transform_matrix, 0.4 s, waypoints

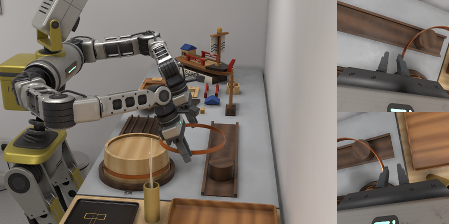R 552 -271 133, 41 3 -91, 3 -100 -2, 23. L 544 -12 132, 41 -1 -91, 5 -100 3, 23. Base. Camera 705 -1605 811, -14 92 -37, 99 15 -1
right matrix: 0.913 0.027 0.407 0.552 0.015 -0.999 0.032 -0.271 0.408 -0.023 -0.913 0.133; gripper: 0.023
left matrix: 0.910 0.047 0.413 0.544 0.054 -0.999 -0.005 -0.012 0.412 0.027 -0.911 0.132; gripper: 0.023
base: 0.000 0.000 0.000

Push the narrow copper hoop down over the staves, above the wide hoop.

right matrix: 0.914 0.022 0.406 0.482 0.002 -0.999 0.049 -0.271 0.407 -0.044 -0.913 0.143; gripper: 0.025
left matrix: 0.912 0.028 0.409 0.465 0.045 -0.999 -0.030 -0.024 0.407 0.046 -0.912 0.142; gripper: 0.025
base: 0.001 -0.001 0.000
